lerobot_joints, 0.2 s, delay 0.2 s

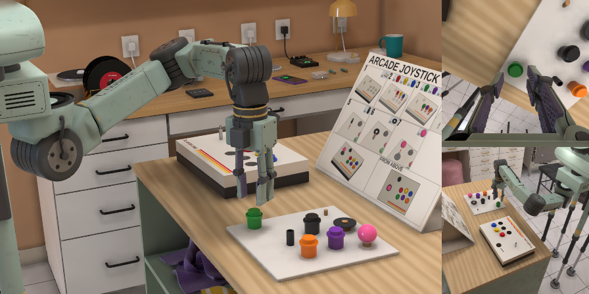R joints -21 109 75 112 -113 -97 57, 556 -265 84, 0 0 -100, 47 -88 0, 40. Torso joints 584. Base. Camera -41 -1439 602, 39 87 -31, 90 -43 -5
{"j1.pos": -21.4, "j2.pos": 108.5, "j3.pos": 74.6, "j4.pos": 112.4, "j5.pos": -113.0, "j6.pos": -96.6, "j7.pos": 57.4, "grip.pos": 34, "t1.pos": 584.5, "forward.pos": 0.0, "left.pos": 0.0, "turn_left.pos": 0.0}

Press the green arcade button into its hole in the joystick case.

{"j1.pos": -21.5, "j2.pos": 106.5, "j3.pos": 76.7, "j4.pos": 114.1, "j5.pos": -110.5, "j6.pos": -95.1, "j7.pos": 56.8, "grip.pos": 29, "t1.pos": 584.5, "forward.pos": 0.0, "left.pos": 0.0, "turn_left.pos": 0.0}
